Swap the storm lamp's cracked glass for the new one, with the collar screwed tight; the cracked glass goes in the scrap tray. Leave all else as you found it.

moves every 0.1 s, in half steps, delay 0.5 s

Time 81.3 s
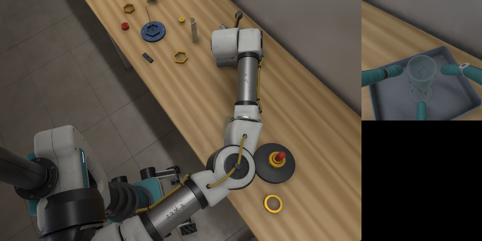C566 R537696415528572564567533434066t500461699i534520700m466519699e512647280

R471458365507496498500e552502367
R469478357507496498500
R468494354509496498500
R470500353509496498500
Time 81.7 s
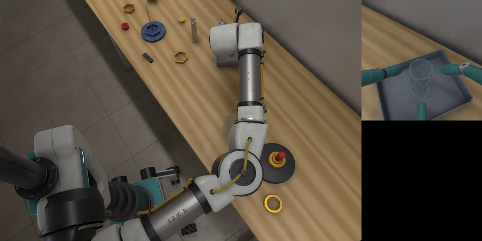C566 R536686410528571565567534434067t500460699i535520700m465520699e516642274

R470502353509496498500
R468502354509496498500
R468502354507496498500
R467502356507494498500
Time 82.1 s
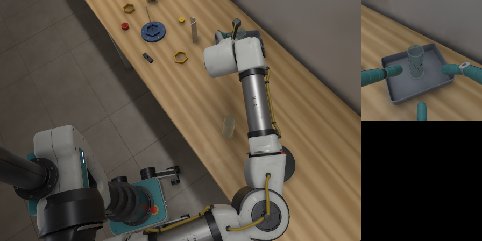C566 R531676389528567569569536437067t500460699i535520700m465520699e525640252

R469502357506496500500
R469502357506496500500
R472506363e445504339
R474512377502498501500e437500352
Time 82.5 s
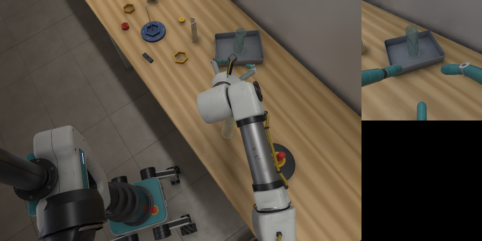C566 R527676363528562574571539441067t500460699i535520700m465520699e528644225

R484520417502498501500
R491526456
R497520487
hold
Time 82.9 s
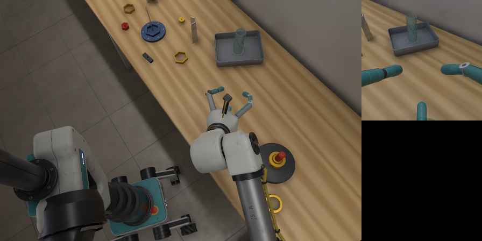C566 R521676338527558577573541444067t500460699i535520700m465520699e523648197

hold
hold
hold
hold
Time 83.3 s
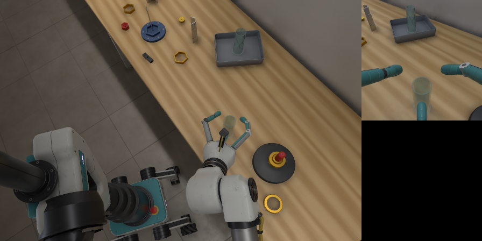C566 R518679320526556579573542446067t500460699i535520700m465520699e515648178

R497498503
hold
hold
R497498503
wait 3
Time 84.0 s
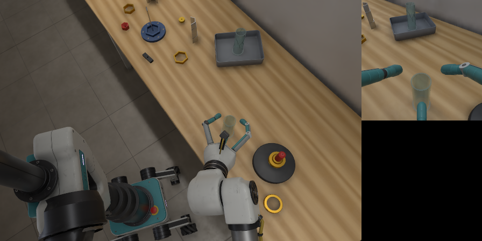C566 R518680320526557578573541446067t500460699i535520700m465520699e514649177

R500522508498500499500
R500546515
R502572521496500501500
R504580524
R503570519
R502552515498500499500t500503500i497499500m502499500e500522508
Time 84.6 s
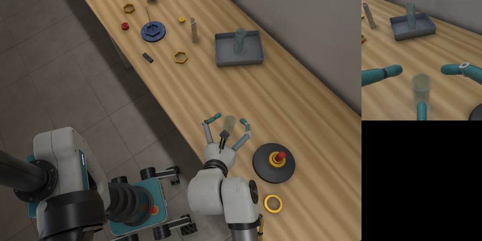C566 R519680320526557578573541446067t500460699i535520700m465520699e514649177

R500528508t500508500i493496500m507496500
Rt500512500i489494500m510494500
Rt500512500i489494500m510494500
Rt500512500i489494500m510494500
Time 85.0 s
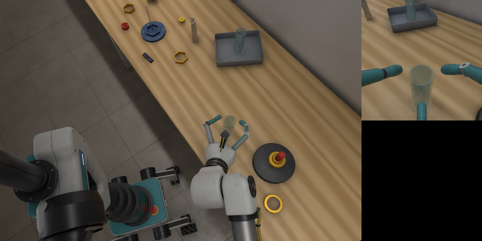C566 R520692324526558577573541445067t500460699i535520700m465520699e515655180

Rt500502499i497498499m501499500
Rt500505498i492494497m506496498
Rt500506497i491493496m507496497
hold
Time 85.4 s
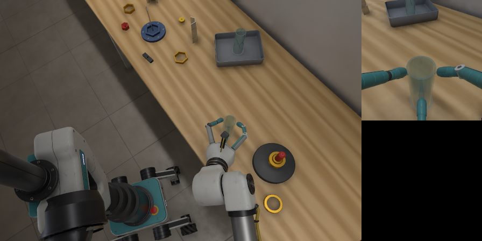C566 R520698325525559577573540445049t500470699i526515700m473516699e515658182

Rm505498499
hold
R497498503500500500500i492493498
hold
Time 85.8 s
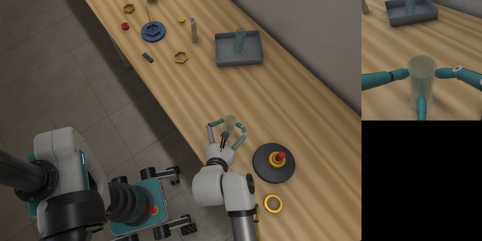C566 R520698325526559577573540445044t500471699i524515700m475514699e515658182

hold
R498484501496500501500
R498466501493500502500i492492497m503498500
R497442503491500504500
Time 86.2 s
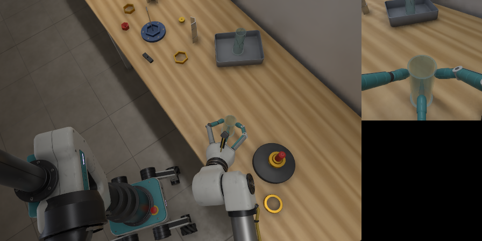C566 R520698325526559577573540445043t500472699i524515699m477513698e515658182

R495428503491500504500i494490497m500500501
R497428503493500502500
R498440501i495490498m500501500
R498464501i494491498m503498499
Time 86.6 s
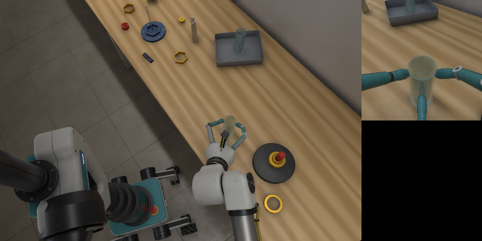C566 R520697325525560576573540444041t500472699i524516700m479513698e516657182

hold
Rm501499499
R498496501
hold
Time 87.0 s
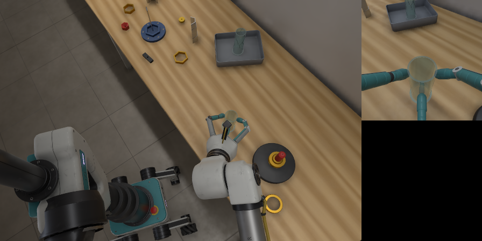C566 R520686325524564573572538442041t500472699i524515699m479512699e519650186

R498494501
R498478499500502500500
R501454496498506499500
R514424487498518499500e504450501
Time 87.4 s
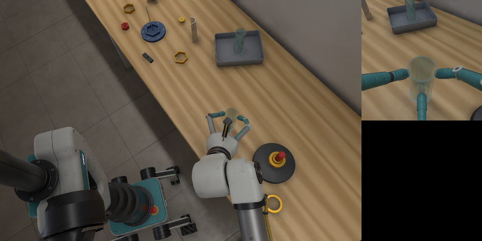C566 R520683325524564573572538442040t500472699i524515699m480512698e519648186

R530406473496530501500e503432503
R552408454494544500500
R573426437494554500500
R589448425493560502500m500501500
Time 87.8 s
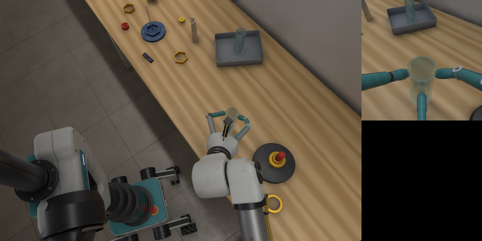C566 R520681325524564573572539442040t500472699i524515699m480512698e519648186

R597464421493560502500
R595478420493552502500
R589486427496540501500m502498499
R571498439498526499500
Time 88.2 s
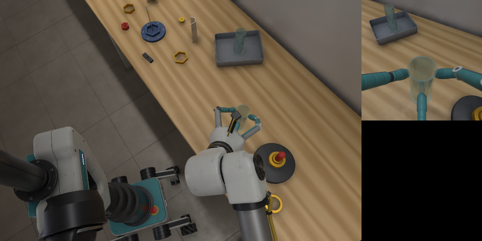C566 R527666318537566565559537428040t500472699i524515699m480512698e520637187

R550504456m500499500
R525506476498504499500m501499500
Rm500500501
Rm501499500
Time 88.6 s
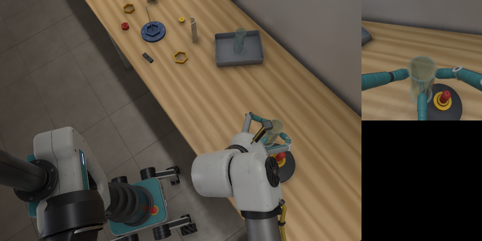C566 R546661303555569547531535412041t500472699i524515699m480512698e519631185

Rm500501500
Rm501499499
Rm500501500
hold
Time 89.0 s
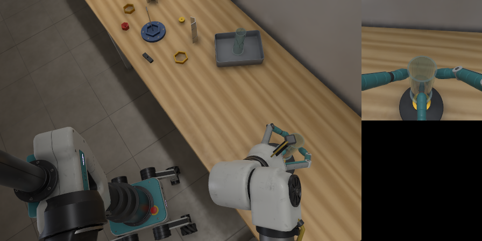C566 R555662295559569542524535409040t500472699i524515699m481511697e516632179

R498506501
R498524501t500505499m501499500e494510486
R498546501e492516483
R498562501e492528483
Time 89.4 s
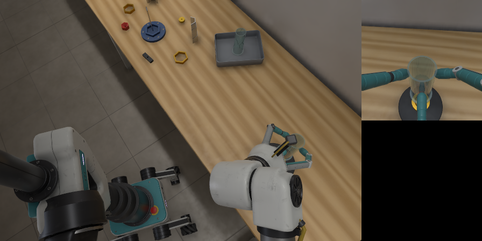C566 R555662295559570542524534409040t500472699i524515699m481511697e516632179

R498566499m500501500e492534485
R498562501e493534488
R498550501
R498538501t500506499m501499500
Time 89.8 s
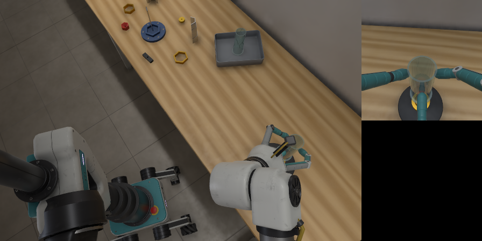C566 R555664295558570542524534409040t500472699i524515699m481511697e516632179

R498528501
R496520501
R496512501i494491497m499500500
R498506501
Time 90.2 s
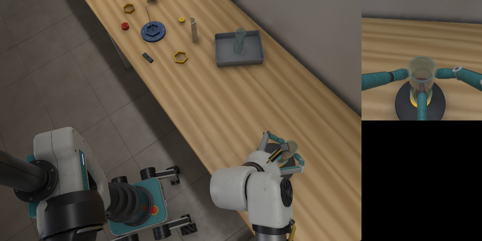C566 R555676295559570542524534409040t500472699i524515699m481512698e515637178

Rt500503500i497495499m500501500
Rt500501500i500500501m501500500
Rt500499500i501501500m500501500
Rt500498500i501501500m498501500
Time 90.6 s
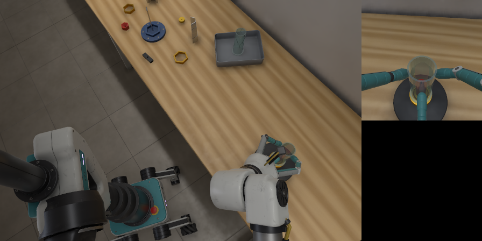C566 R555681295559569542524534409040t500472699i524515699m481511698e515640177

Rt500498500i502500500
Rt500497500i503501500m497501500
Rt500492500i507503500m490505501
Ri507504500m489506501
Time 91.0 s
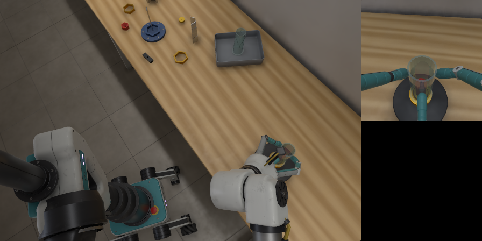C566 R555682295559569542524534409041t500471699i525516700m481512698e515640177

Rt500495500m491505501
Rt500498500m495503501
Ri501500500
hold
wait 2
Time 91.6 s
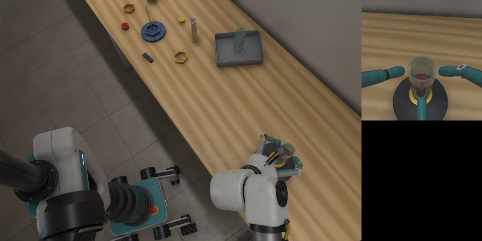C566 R555682295559569542524534409059t500463699i532519700m471517699e515640177

R483490487492494500500t500496500i504502500m496502500
R469484471481484501500
R463484448459462499500
R468492435440440500500
R486506432427422502500
R502518434424412506500
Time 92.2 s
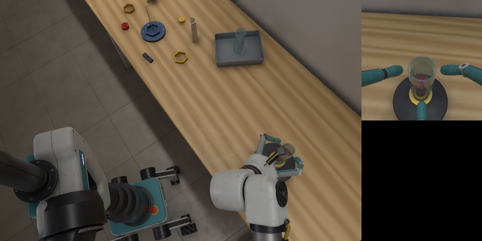C566 R555682295558570542524534409066t500461699i534520700m466520699e515640177

R512526441428404511500
R517534447434400515500
R520540452441396519500
R521550454446394522500e521502535
